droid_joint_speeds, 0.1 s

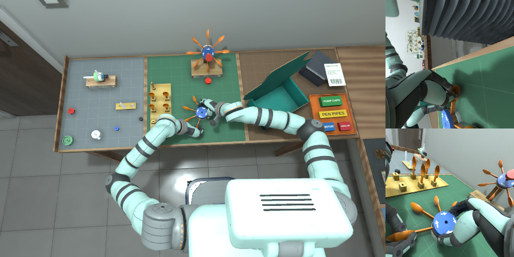R joints 68 28 -67 95 59 -63 87, 494 85 30, -14 36 -92, 93 38 0, 47, tips 9 13 104, 17 73 105, 3 72 105. L joints 29 45 -28 116 101 -78 -69, 428 116 19, 52 -28 -81, 54 84 6, 0, tips 17 -39 103, 18 -47 106, 3 -42 105. Torso joints 225. Base. Camera 161 147 967, 27 -1 -96, -5 -100 0

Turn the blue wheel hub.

[0.00, 0.00, 0.00, 0.00, 0.00, 0.00, 0.00, 0.60, -0.013, 0.002, -0.002, 0.004, 0.020, 0.002, -0.005, 0.015, 0.006, 0.00, 0.00, 0.00, 0.00, 0.00, 0.00, 0.00, 1.00, 0.000, 0.033, 0.029, -0.002, -0.027, 0.025, -0.005, -0.017, 0.017, 0.000, 0.000, 0.000, 0.00]
